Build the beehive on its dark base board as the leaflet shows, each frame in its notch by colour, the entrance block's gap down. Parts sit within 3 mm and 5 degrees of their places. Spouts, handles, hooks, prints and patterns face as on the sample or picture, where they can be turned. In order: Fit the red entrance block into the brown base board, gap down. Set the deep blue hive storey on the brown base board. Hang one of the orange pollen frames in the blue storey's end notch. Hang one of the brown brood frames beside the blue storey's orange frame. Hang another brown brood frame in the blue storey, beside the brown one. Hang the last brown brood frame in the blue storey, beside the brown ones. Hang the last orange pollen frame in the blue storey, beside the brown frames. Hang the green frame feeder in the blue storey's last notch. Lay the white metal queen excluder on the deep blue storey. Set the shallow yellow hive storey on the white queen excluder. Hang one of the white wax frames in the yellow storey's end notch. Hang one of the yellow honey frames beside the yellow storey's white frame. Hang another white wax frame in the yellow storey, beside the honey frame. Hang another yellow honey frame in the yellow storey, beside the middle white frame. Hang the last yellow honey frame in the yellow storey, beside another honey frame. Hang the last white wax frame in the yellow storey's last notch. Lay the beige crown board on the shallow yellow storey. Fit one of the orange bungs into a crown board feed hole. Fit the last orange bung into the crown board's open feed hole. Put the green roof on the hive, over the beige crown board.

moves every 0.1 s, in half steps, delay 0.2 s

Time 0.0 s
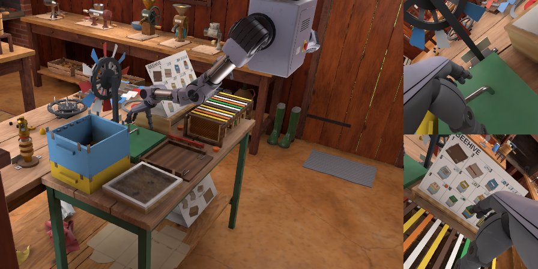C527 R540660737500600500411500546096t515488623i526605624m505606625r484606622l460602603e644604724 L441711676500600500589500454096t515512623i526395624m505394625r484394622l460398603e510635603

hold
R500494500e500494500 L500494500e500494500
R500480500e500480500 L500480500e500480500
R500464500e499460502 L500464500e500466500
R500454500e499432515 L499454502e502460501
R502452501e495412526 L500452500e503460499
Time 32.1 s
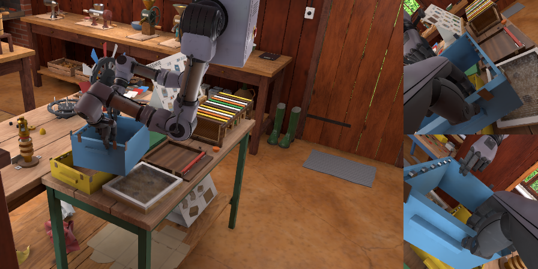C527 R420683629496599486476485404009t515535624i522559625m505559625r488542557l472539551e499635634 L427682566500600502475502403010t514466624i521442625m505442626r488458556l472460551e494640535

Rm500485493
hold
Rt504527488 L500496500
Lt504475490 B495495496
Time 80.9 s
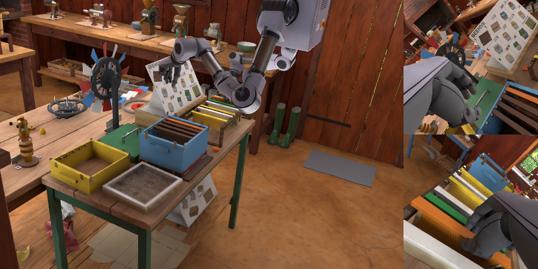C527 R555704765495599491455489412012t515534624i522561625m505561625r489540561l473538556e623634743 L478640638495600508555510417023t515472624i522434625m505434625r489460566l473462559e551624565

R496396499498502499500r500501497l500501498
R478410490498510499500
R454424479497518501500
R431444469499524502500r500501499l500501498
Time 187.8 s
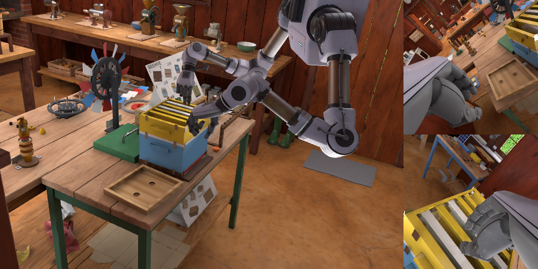C527 R498669658499600492490492401021t515528624i522565625m505565625r489540566l473538560e576633681 L512640521491600505589510456023t515472625i522434625m505435625r489460566l473462560e612624493

B500499499
B501494492
B502485480
B503474466
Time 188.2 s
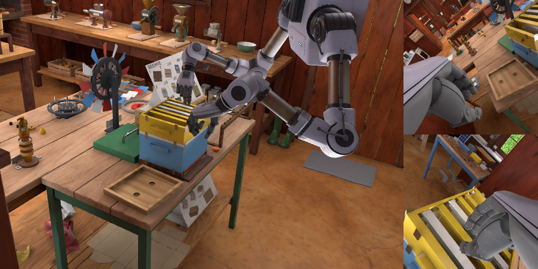C527 R498669658500600492490492401021t515528624i522565625m505565625r489540566l473538560e576633681 L512640521491600504589510456023t515472625i522434625m505435625r489460566l473462560e612624493

B504464452
B504456442
B505451435
R502500501 B505447429
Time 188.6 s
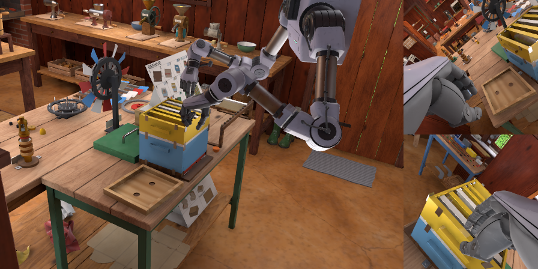C527 R502669679499600492481492402021t515528624i522565625m505565625r489540566l473538560e583633695 L503640542492600505585510448023t515472625i522434625m505435625r489460566l473462560e600624504

B504447429
B504447430
B504450433
B504455440
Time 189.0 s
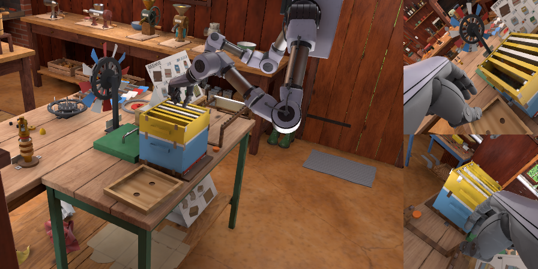C527 R519669724497600492461492408021t515528624i522565625m505565625r489540566l473538560e601633722 L491640589493600507572510431023t515472625i522434625m505435625r489460566l473462560e578624533

B504462449
B503472461
B502482475
B501492490
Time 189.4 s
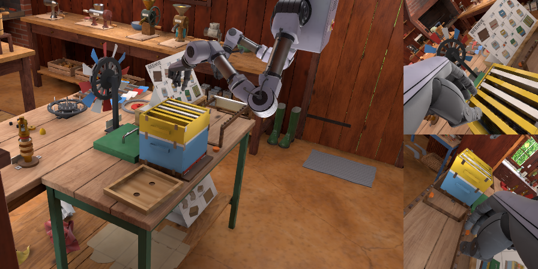C527 R541669760496600493444492417021t515528624i522565625m505565625r489540566l473538560e621633743 L489640632495600508558510419023t515472625i522434625m505435625r489460566l473462560e564624561

hold
hold
hold
hold
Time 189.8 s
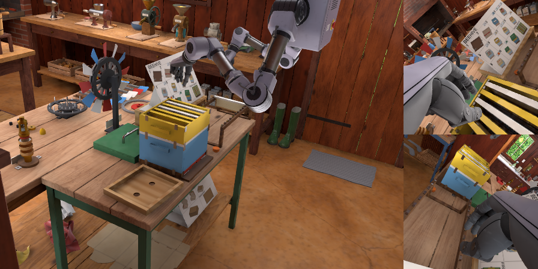C527 R548669768496600493441492420021t515528624i522565625m505565625r489540566l473538560e627633748 L490640643495600508554510417023t515472625i522434625m505435625r489460566l473462560e561624568

R514522507500494500500
R529546513500488500500
R541568517502484501500
R542584519502484501500
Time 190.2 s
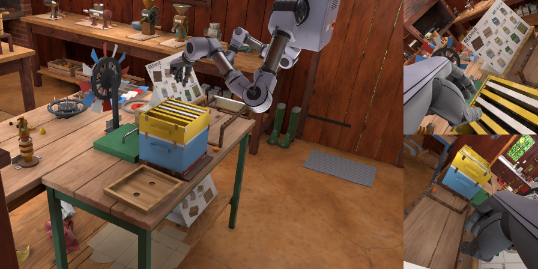C527 R549671768496600493442492419021t515528624i522565625m505565625r489540566l473538560e627633748 L490640642495600508554510417023t515472625i522434625m505435625r489460566l473462560e561624568

R536596517500486500500
R528596512501490498500
R513576505
R506556502502498501500
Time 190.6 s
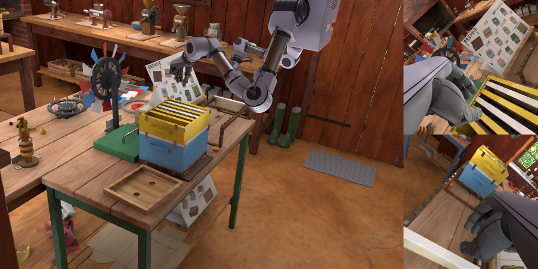C527 R557689772497600493452492413021t515528624i522565625m505565625r489540566l473538560e629633748 L490640643495600508554510417023t515472625i522434625m505435625r489460566l473462560e561624568

R500528500
hold
hold
hold
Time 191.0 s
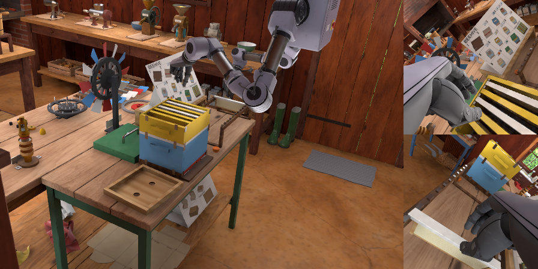C527 R559702773497600493454492411021t515528624i522565625m505565625r489540566l473538560e625633747 L490640643495600508554510417023t515472625i522434625m505435625r489460566l473462560e561624568

hold
hold
hold
R498500499
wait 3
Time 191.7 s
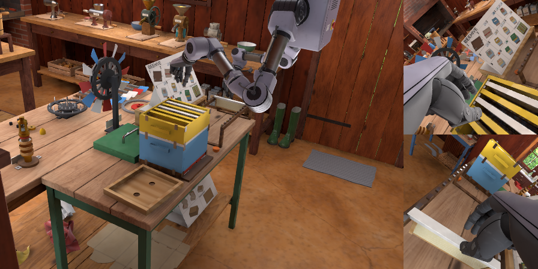C527 R559701772497600494454493411021t515528624i522565625m505565625r489540566l473538560e625633747 L490640643495600508554510417023t515472625i522434625m505435625r489460566l473462560e561624568

R502514501
R502530501
R502532501
R500526500t500502500i500499500m500499500
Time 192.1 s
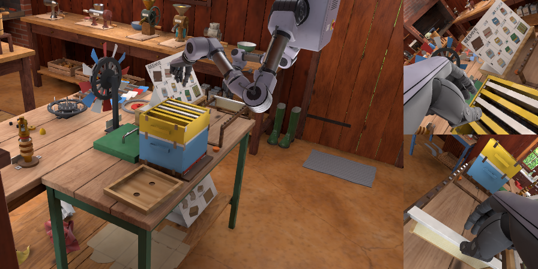C527 R559704773497600494454493411021t515528624i522565625m505565625r489540566l473538560e625633747 L490640643495600508554510417023t515472625i522434625m505435625r489460566l473462560e561624568

R500516500t500506500i500495500m500495500
hold
R500502500t500505500i500495500m500495500
Rt501506498i500497499m500498499
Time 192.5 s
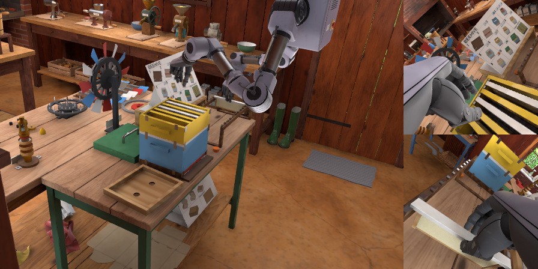C527 R559708773497600494454493411016t515531625i522562625m505562625r489540566l473538560e622632747 L490640643495600508554510417023t515472625i522434625m505435625r489460566l473462560e561624568

Rt502518493i499492497m500493496r500500498l500500498
Rt504529488i499487495m500488494r500500497
Rt504531486i499485494m500486493r500500497l500500497
Rt504530487r500500497
R500484500i499485494m500485493r500500497l500500498
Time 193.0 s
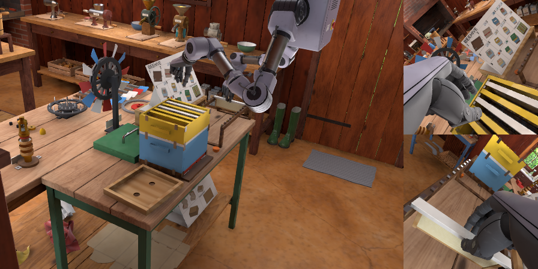C527 R559708773497600494454493411013t515533624i522561625m505561625r489540564l473538558e622632747 L490640643495600508554510417023t515472625i522434625m505435625r489460566l473462560e561624568

R500458500r500500497l500500498
R500430500r500500497l500500498
R498408499
R490402488500506500500m500486493r500501498l500501498
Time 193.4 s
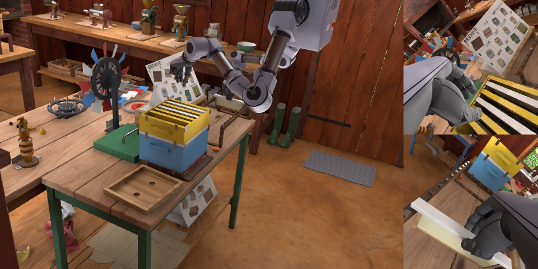C527 R559704773497600494454493411012t514534624i522561625m505561625r489540560l473538555e624633747 L490640643495600508554510417023t515472625i522434625m505435625r489460566l473462560e561624568

R471406468500516500500
R456418450498524499500
R443426439498530499500r500501499l500501498
R440432436498534499500
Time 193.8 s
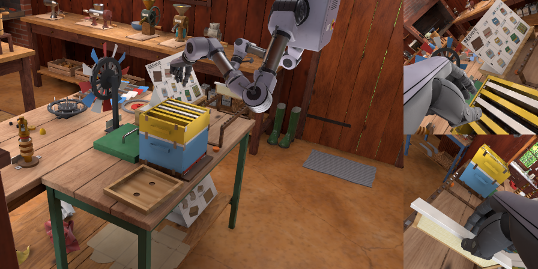C527 R556684769496600495449494414012t514534624i522561625m505561625r488541558l473539553e631634747 L490640643495600508554510417023t515472625i522434625m505435625r489460566l473462560e561624568

R439432433500534500500
R440432436500532500500r500501499l500501499
R442434437499532502500
R449442446499528502500
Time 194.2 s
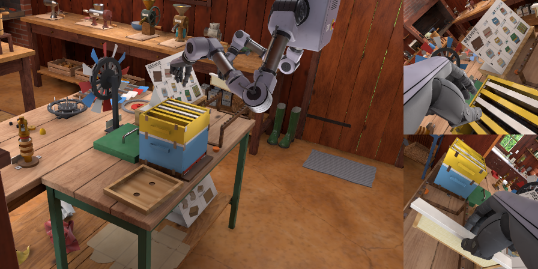C527 R544668756496600496430494429012t514534624i522561625m505561625r488542557l472540551e626637734 L490640643495600508554510417023t515472625i522434625m505435625r489460566l473462560e561624568

R460456458500520500500
R475474476500512500500
R490488488500506500500
hold
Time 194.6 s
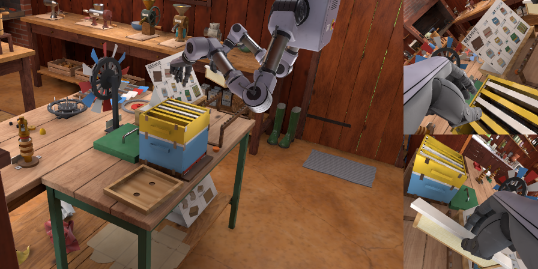C527 R533656744494600496417493445012t514534624i522561625m505561625r488543556l472540551e613637716 L490640643495600508554510417023t515472625i522434625m505435625r489460566l473462560e561624568

hold
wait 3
R500502500
hold
hold
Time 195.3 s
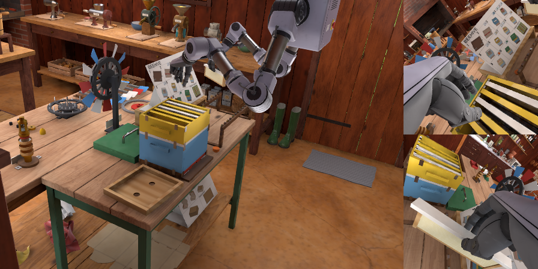C527 R531654743494600496416493447012t514534624i522561625m505561625r488543556l472540551e611637713 L490640643495600508554510417023t515472625i522434625m505435625r489460566l473462560e561624568

hold
B500503503
B502512513
B503524526
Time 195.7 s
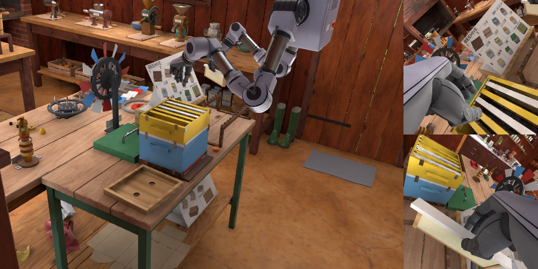C527 R531655743494600496416493447012t514534624i522561625m505561625r488543556l472540551e611637713 L490640643495600508554510417023t515472625i522434625m505435625r489460566l473462560e561624568

B505536540
B505545550
B506553560
B506559565
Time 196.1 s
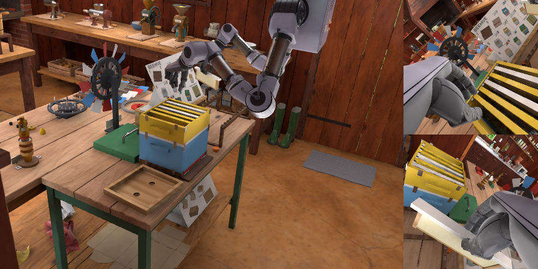C527 R517655724494600496421493439012t514534624i522561625m505561625r488543556l472540551e602637705 L485640621494600508562510422023t515472625i522434625m505435625r489460566l473462560e563624556

B506562569
B506564571
B506562569
B506557564
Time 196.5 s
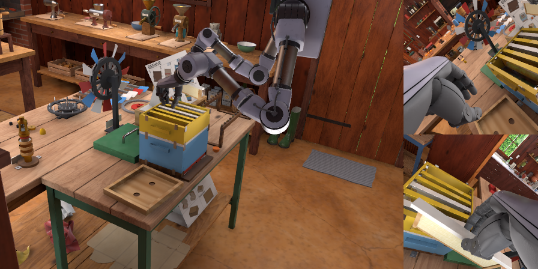C527 R492655680495600495435493425012t514534624i522561625m505561625r488543556l472540551e580637679 L482640572493600507576510436023t515472625i522434625m505435625r489460566l473462560e570624525

B505549556
B505540545
B504529532
B502517520
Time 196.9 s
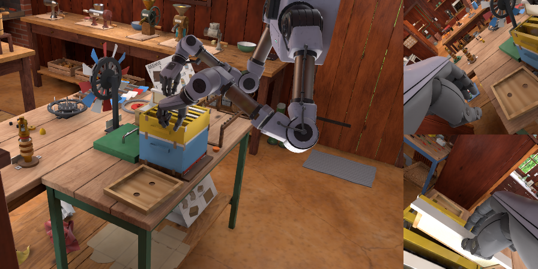C527 R478655635496600494450493414012t514534624i522561625m505561625r488543556l472540551e563637649 L487640527491600505587510451023t515472625i522434625m505435625r489460566l473462560e584623496

B501506507
hold
hold
hold
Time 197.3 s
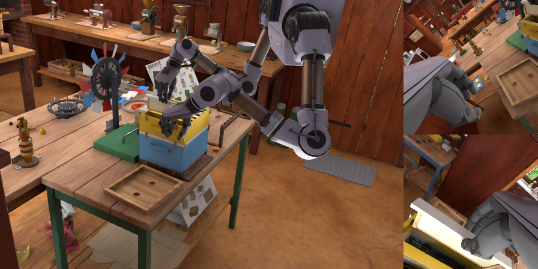C527 R475655623497600494454493411012t514534624i522561625m505561625r488543556l472540551e559637638 L490640516491600505589510456023t515472625i522434625m505435625r489460566l473462560e590624487

hold
hold
R500520500
R499540497499498497500
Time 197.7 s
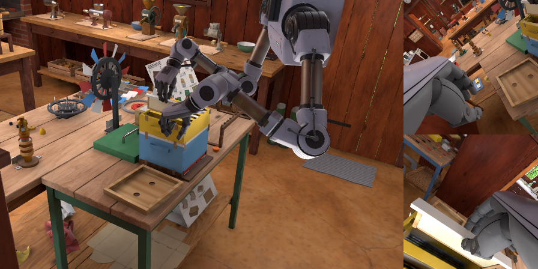C527 R475655624497600494454493411012t514534624i522561625m505561625r488543556l472540551e559637639 L490640516491600505589510455023t515472625i522434625m505435625r489460566l473462560e589624488

R501558498
R498566499
R500562500
R500548500
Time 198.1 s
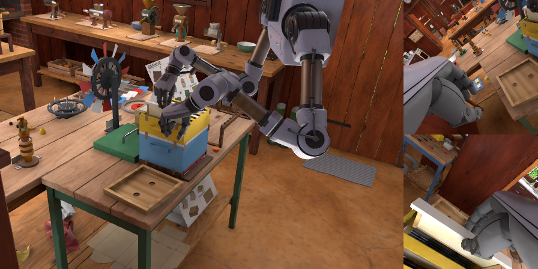C527 R475664623498600493455493411012t514534624i522561625m505561625r488543556l472540551e561638640 L490640516491600505589510455023t515472625i522434625m505435625r489460566l473462560e589624488

R500530500t506529487i499485494
R500518500t504523492i499488496m500489496
Rt501508498i500496499m500496499
Rt499500500i500501500m500501500
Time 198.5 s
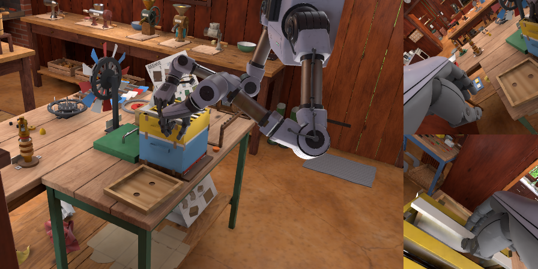C527 R475674623498600493455493411012t515534624i522561625m505561625r488543556l472540551e563638641 L490640516491600505589510455023t515472625i522434625m505435625r489460566l473462560e589624488

Rt499500500
Rt499500500m500501500
Rt500500499i500501500m500501500
Rt500499499i500502500m500502500
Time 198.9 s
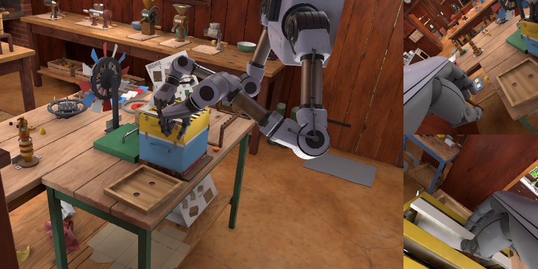C527 R475674623498600493455493411016t514531625i522562625m505562625r488543556l472540551e563638641 L490640516491600505589510455023t515472625i522434625m505435625r489460566l473462560e589624488

hold
Rt500498500r500499503l500499502
R499498502r500498506l501498505
Rr500497507l501498506
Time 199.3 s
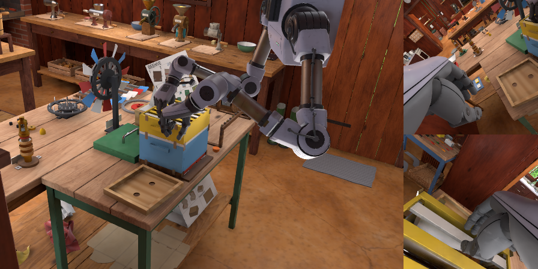C527 R475674623498600493455493411019t514530624i522564625m505564625r488543556l472540551e563638641 L490640516491600505589510455023t515472625i522434625m505435625r489460566l473462560e589624488

Rr500499505l500498505
Rt501500500r500500504l500499504
hold
Rr500500502
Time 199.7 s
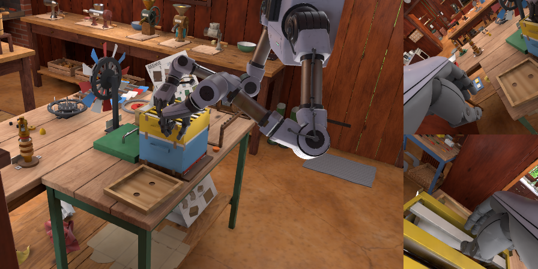C527 R475674624498600493455493411020t514529624i522564625m505564625r489540563l473538557e563638641 L490640516491600505589510455023t515472625i522434625m505435625r489460566l473462560e589624488

R504490501500498500500t500498500i500502500m500502500 L504510508499504502500t500501500i500499500m500499500
R508472501499496502500 L508530520501510504500
R516466502499494504500 L512552536502516507500
R528474499496490505500 L517568548500522511500
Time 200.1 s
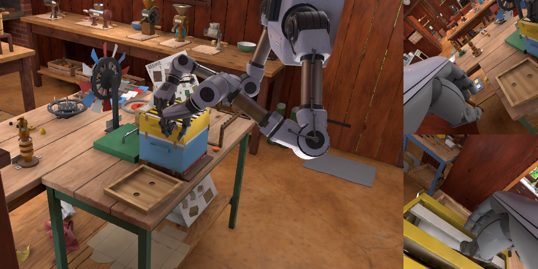C527 R476672624497600493456493411022t515528624i522565625m505565625r489540566l473537559e563638641 L491642517490599504588511453024t515473625i522434625m505434625r489460566l473462560e590624489

R538484501495484509500 L522578557500526513500
R548492502494480511500 L524584557500528513500
R555498501493478512500 L521584559499528515500
R554504503493478512500 L521582559499528515500
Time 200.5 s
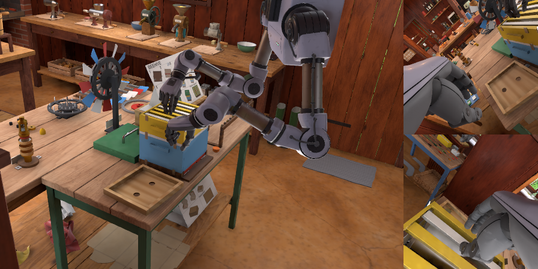C527 R482667624492599490465488407024t515527624i522566625m505566625r489540566l473537559e567639643 L494657528483598507577518439025t515473625i522433626m505434625r489460566l473462560e597633504

R552504502493478512500 L522582557500528513500
R552504502494478511500 L520582556500528513500
R551504501494478511500 L522584557500528513500
R546506502494480511500 L521584559500528513500
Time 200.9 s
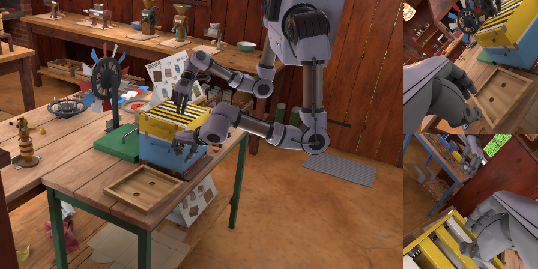C527 R494667624485597484482481403024t515527624i522566625m505566625r489540566l473537559e579641648 L499676541476596511561524424025t515473625i522433626m505434625r489460566l473462560e603638521

R538504501495484509500 L522582557500528513500
R532502501495486507500 L522584557499528515500
R521502501497492503500 L521586554500526513500
R508502501497496501500 L517586548499524510500
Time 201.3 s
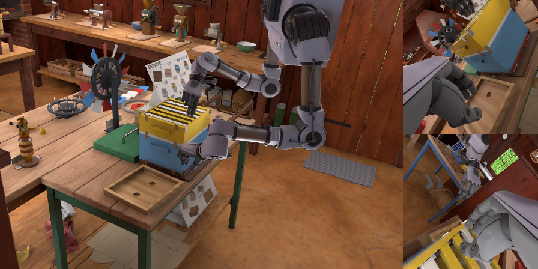C527 R503668624480595478498477403024t515527624i522566625m505566625r489540566l473537559e588641654 L503694554469594517540529413025t515473625i522433626m505434625r489460566l473462560e604639533

L514590539499520510500
L510592527500514506500
L505582515499508504500
L502562507499504502500
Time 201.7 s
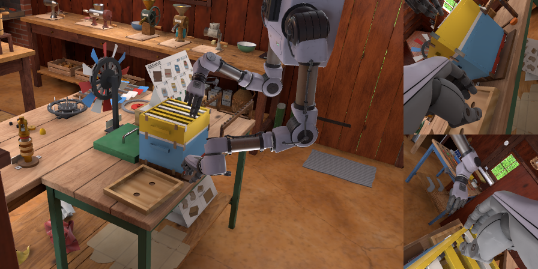C527 R505668624479595476501476403024t515527624i522566625m505566625r489540566l473537559e590640656 L507714564465591522524531408025t515473625i522433626m505434625r489460566l473462560e599640539

L504540501
L501516498
hold
hold
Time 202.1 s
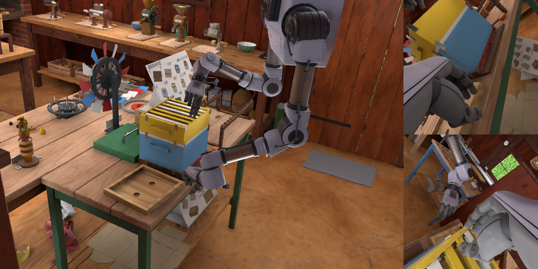C527 R505668624480595476501475403024t515527624i522566625m505566625r489540566l473537559e590640656 L507726566464591523521532407025t515473625i522433626m505434625r489460566l473462560e591641539

hold
B501498502
B505493510
B511486522
B517479533
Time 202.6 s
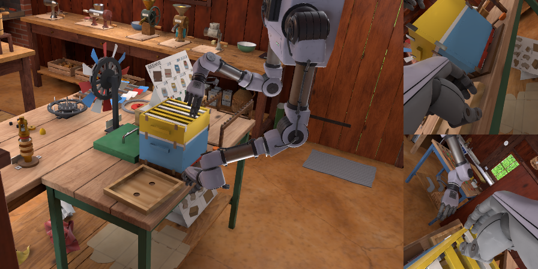C527 R505668624480595476501475403024t515527624i522566625m505566625r489540566l473537559e590640657 L507726566465591523521531407025t515473625i522433626m505434625r489460566l473462560e590641539

B523473543
B528467553
L497500501 B532463560
B536459568
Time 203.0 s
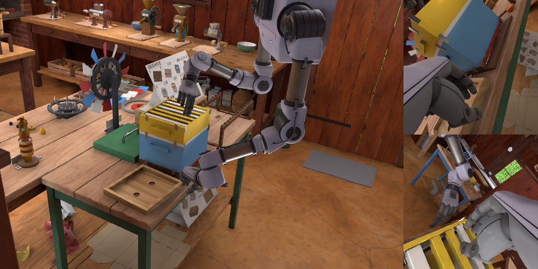C527 R495668623482595474510475404024t515527624i522566625m505566625r489540566l473537559e577640664 L503726566463591519529531410025t515473625i522433626m505434625r489460566l473462560e588641547

B538457571
B541454576
B542453578
B541454577
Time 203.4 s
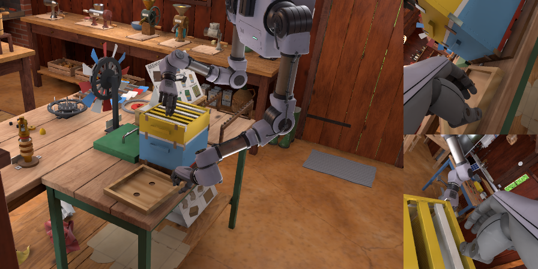C527 R475668619488595471529476408024t515527624i522566625m505566625r489540566l473537559e547640675 L494726564459591512547532417025t515473625i522433626m505434625r489460566l473462560e582641563

B540455575
B539457572
B536460566
B531464559
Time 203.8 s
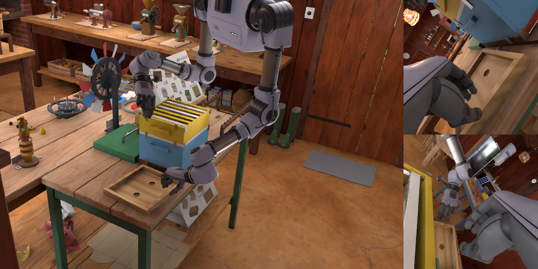C527 R453668609495595469550476417024t515527624i522566625m505566625r489540566l473537559e510640681 L485726561458591502565532431025t515473625i522433626m505434625r489460566l473462560e570641580

B526468551
B521475541
B516481531
B511487521
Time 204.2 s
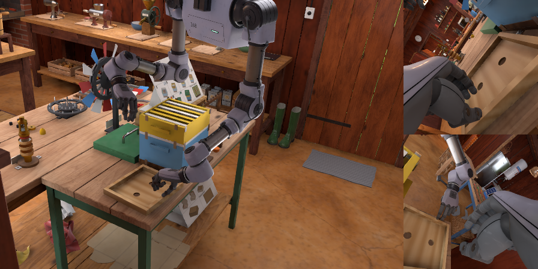C527 R437668598501595469565476428024t515527624i522566625m505566625r489540566l473537559e480640679 L477726556458591494577532444025t515473625i522433626m505434625r489460566l473462560e558641591

B505494509
hold
hold
hold
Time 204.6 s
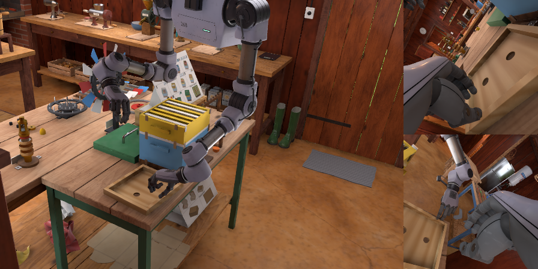C527 R432668593503595469569476432024t515527624i522566625m505566625r489540566l473537559e469640677 L474726554459591491580532449025t515473625i522433626m505434625r489460566l473462560e553641594

hold
hold
R509518510496494499500 L504510501
R519540519494490500500 L506518500
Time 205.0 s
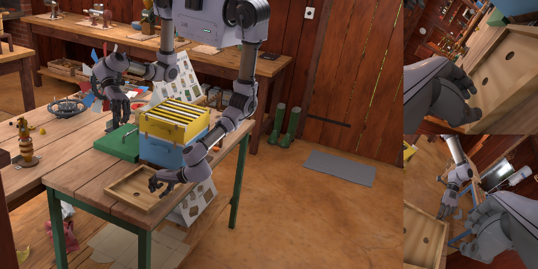C527 R432668593503595468569475432024t515527624i522566625m505566625r489540566l473537559e469640677 L475726554459591491580531449025t515473625i522433626m505434625r489460566l473462560e553641594

R527562527491486501500
R530576528489482500500 L503504499
R526584528490484499500
R523594525492486499500
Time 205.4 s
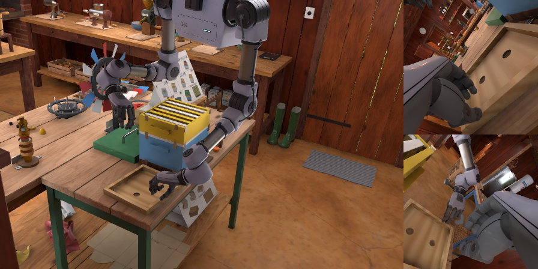C527 R437678597506593464575472440024t515527624i522566625m505566625r489540566l473537559e471640682 L476728554459591491580532449025t515473625i522433626m505434625r489460566l473462560e552641593

R517596517494490500500
R511596510496494501500
R504594506
R501596503
